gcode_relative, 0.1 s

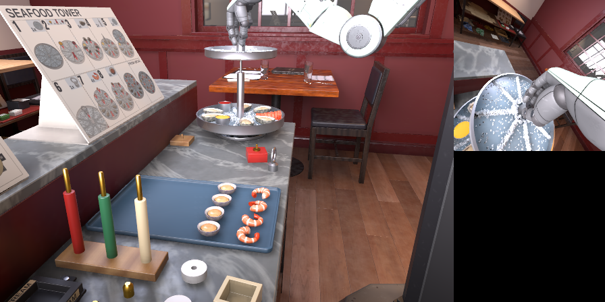R 312 -604 317, -7 -7 -100, -11 -99 7, 14, tips 19 39 147, 30 68 149, 8 77 150, -13 52 67. Base. Camera 959 430 404, -47 -81 -36, -86 50 0

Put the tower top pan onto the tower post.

G91 G1 X-0.5 Y-0.4 Z-5.4 A0.0 B0.0 C0.0 S0.0
